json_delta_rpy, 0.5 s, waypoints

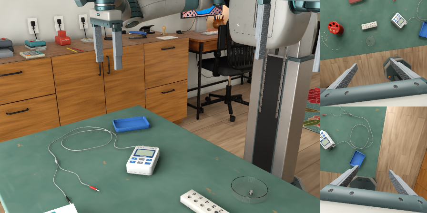R 703 -119 193, 0 0 -100, 0 -100 0, 114. L 576 438 287, 0 0 -100, 0 -100 0, 124. Camera 1186 802 444, -56 -74 -37, -80 60 -1

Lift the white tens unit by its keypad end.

{"right": {"position": {"x": -11.8, "y": 34.1, "z": 0.0}, "rotation": {"roll": 9.7, "pitch": -2.5, "yaw": -5.9}, "grip": 0.68}, "left": {"position": {"x": 49.8, "y": -50.2, "z": -30.0}, "rotation": {"roll": -0.1, "pitch": 0.2, "yaw": 7.5}, "grip": 0.88}}
